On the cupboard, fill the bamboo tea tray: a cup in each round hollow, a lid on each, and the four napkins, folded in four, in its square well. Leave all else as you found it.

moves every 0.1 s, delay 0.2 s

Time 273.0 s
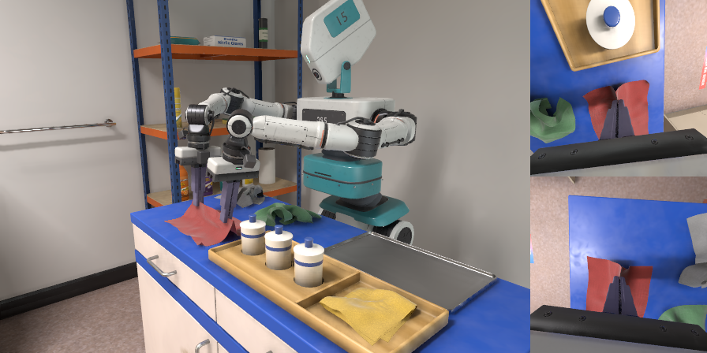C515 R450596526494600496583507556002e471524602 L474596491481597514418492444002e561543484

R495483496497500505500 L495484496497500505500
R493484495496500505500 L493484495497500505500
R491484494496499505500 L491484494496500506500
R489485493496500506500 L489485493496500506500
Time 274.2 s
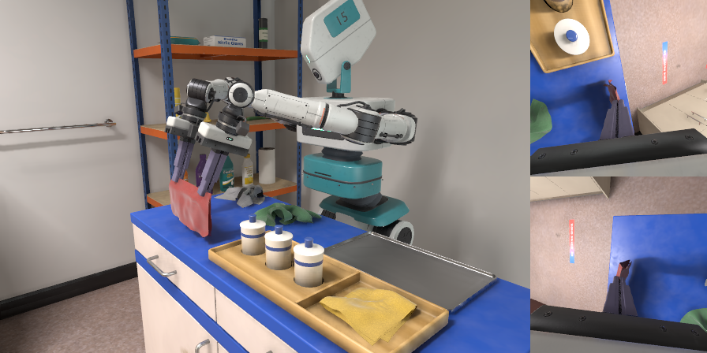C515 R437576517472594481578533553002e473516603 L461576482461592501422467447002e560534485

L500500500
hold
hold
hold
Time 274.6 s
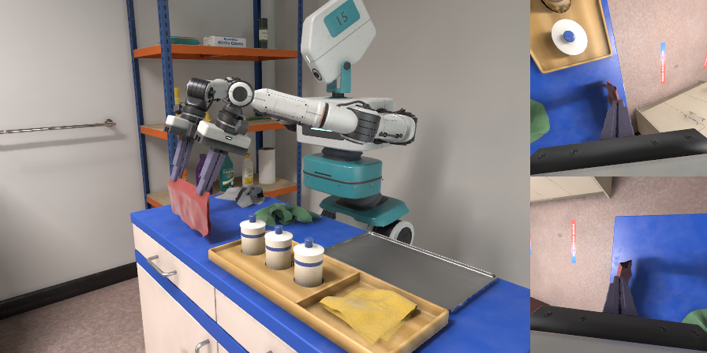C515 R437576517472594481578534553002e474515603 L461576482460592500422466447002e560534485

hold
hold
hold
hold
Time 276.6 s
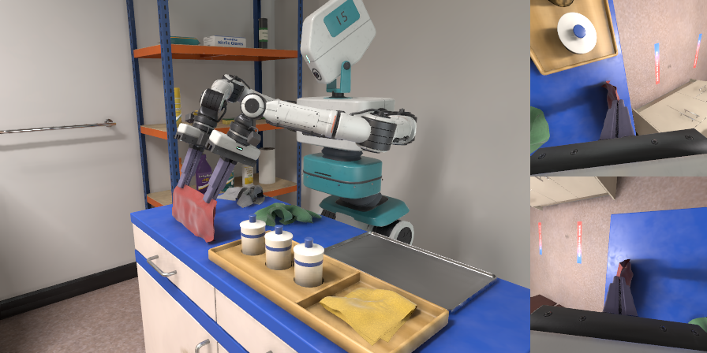C515 R441582520465591477575542551002e471513610 L465582485454588496425458449002e568538479

R508511506498500502500 L508510506498500502500
R509510505498500502500 L509511506499500502500
R509511506499500502500 L509511506499501503500
R508511506499500502500 L509511506498501503500
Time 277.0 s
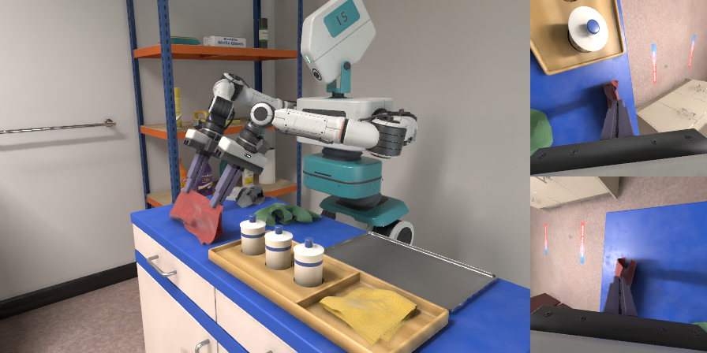C515 R445587522462589474574546550002e470512613 L468587487450586493427454450002e573541476

R508510506498500503500 L509511506498500502500
R509510506498500503500 L509510506499500502500
R509510506499500502500 L508510506499500502500
R509510506499500502500 L508510505498500502500
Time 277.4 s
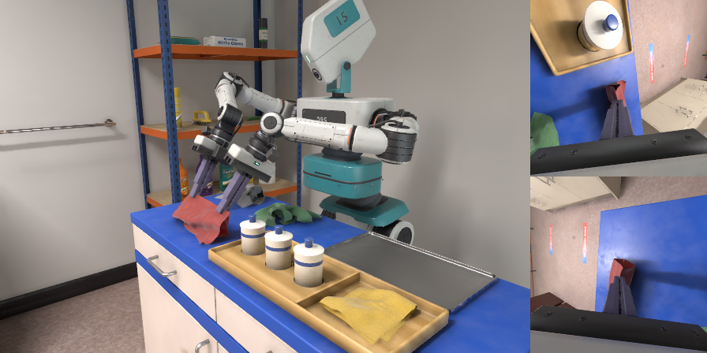C515 R448592525459586472572550549002e469511615 L472592490447584492428450452002e579544474

R508510506498500502500 L508509505498500502500
R508509506498500502500 L508509506499500502500
R508508506499500502500 L508509506499500502500
R508508505499500502500 L508509505499500502500
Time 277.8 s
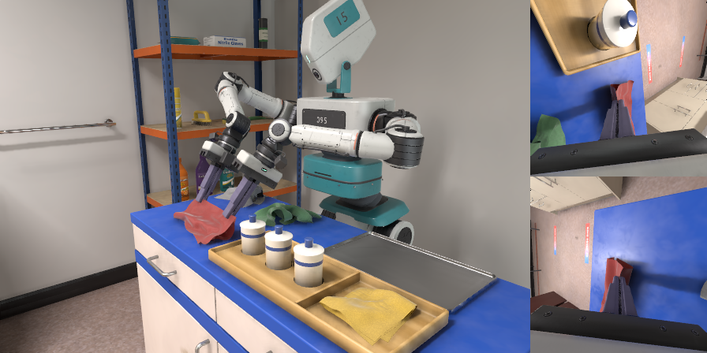C515 R452595527456585470570553548002e469511616 L475595492444582490430447453002e583547473

R508508505499500502500 L508508505499500502500
R508509506499500502500e502498498 L508508506498500502500
R508508506499500502500 L508508506498500502500
R509507505499500502500 L508508506499500502500
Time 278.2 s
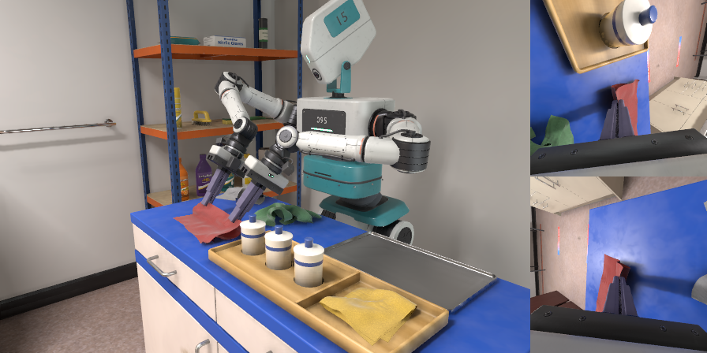C515 R456600530453582468568557546002e469511616 L479600495442580488432443454002e587549472

R508508506499500501500 L508508505499500502500
R508508506499500502500 L509508505e506500499
R508507505498500502500 L508508506499500501500
R508507505 L507506505499500502500
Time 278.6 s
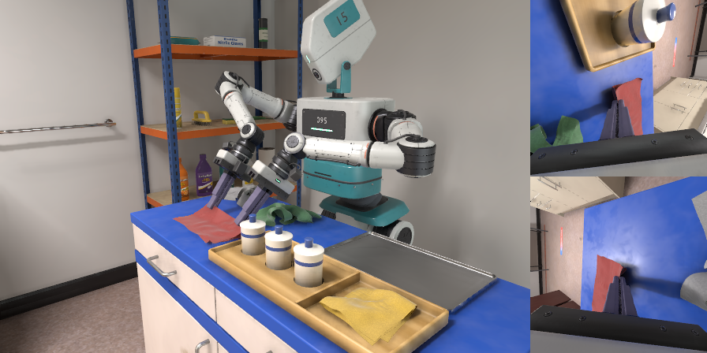C515 R459603532451581467567559546002e469510615 L482603497439578486433441455002e590552471

R504505503499500501500 L505504503
R501501501
hold
hold
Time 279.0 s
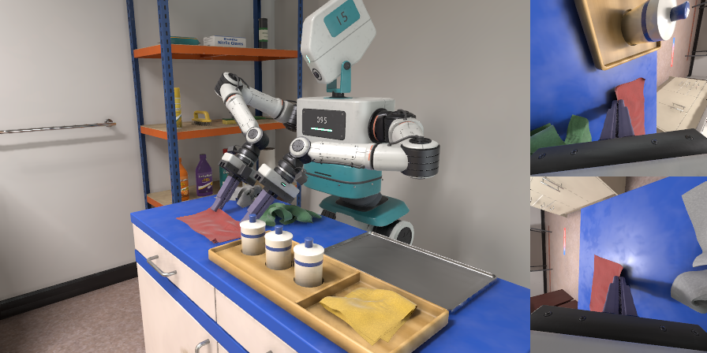C515 R462605534449579465565562544002e469511615 L485605499438577486435439456002e592552471

R500500500500500500510 L499500500499500500510
R498500499500500500507 L498500499499500500507
R497499498501500500514 L497499498500500500514
R497498499 L498498498
R499497499500500500510 L499497499500500500510
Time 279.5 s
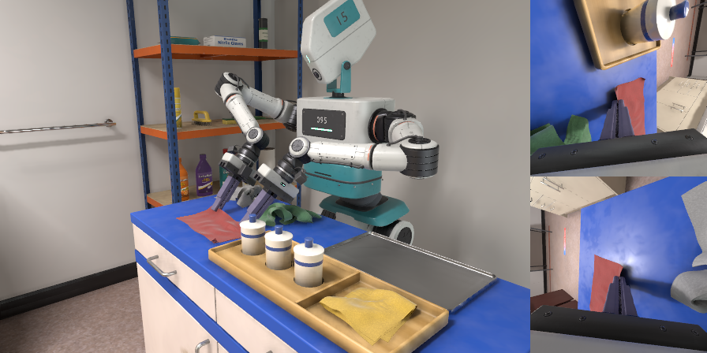C515 R462605534449579465565562544002e469511615 L485605499438577485434439456002e592553471

R501494501 L502494500
R504490503500500500512 L506491501500500500503
R508486505 L510487502
R510485506 L511485502
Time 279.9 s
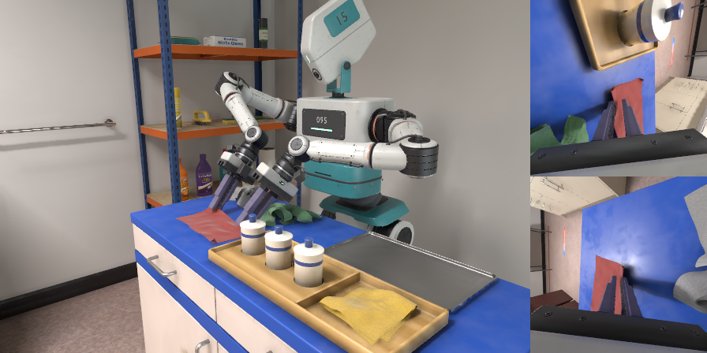C515 R461604533449579466565561545011e469511615 L484604498438577485434439456018e592552471

R506490504 L508489502
hold
R500500500
hold
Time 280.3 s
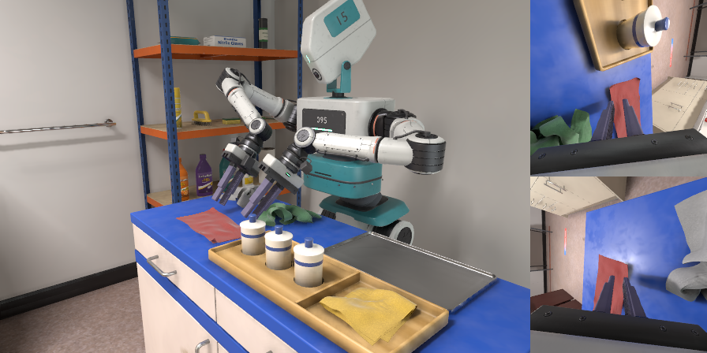C515 R464598535449579466565561545020e470507617 L489598499438577485435438456020e595550470

hold
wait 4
R496497506500500499500e500495508 L498497501497505497505
R493493513501501498503 L497493502494510494511
R492491516501501498500 L496492503493512493500
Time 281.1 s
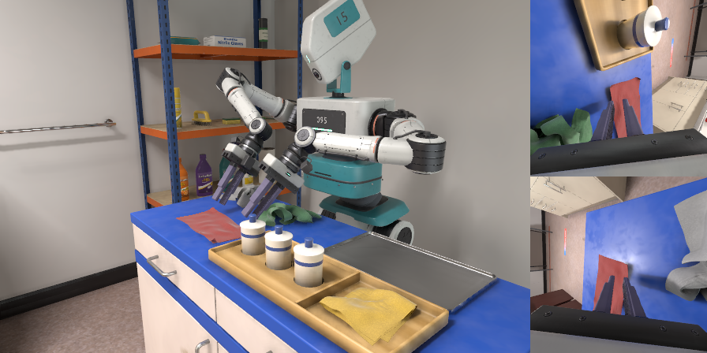C515 R464598535449579466565561545020e470507617 L489598499438577485434439456020e595550470

R493492515501500498505 L496494502492511492517
R493492514502500498500 L496495503492511492500
R493492514502500498500 L496494504493511492506
R493492514502500498500e500498510 L496495504493511492500e485487504
